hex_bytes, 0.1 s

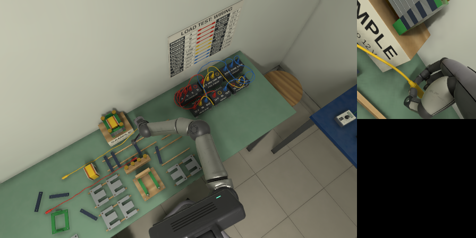R -193 1288 511, 7 99 8, -56 -2 83, 1, tips 15 29 90, 15 47 91, 5 37 53, -9 36 47. Base. Camera 1329, 1 92 40, 100 -1 0

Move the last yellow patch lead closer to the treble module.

7F27F9784800800800FFF800800800800800800800800800800800800800800800
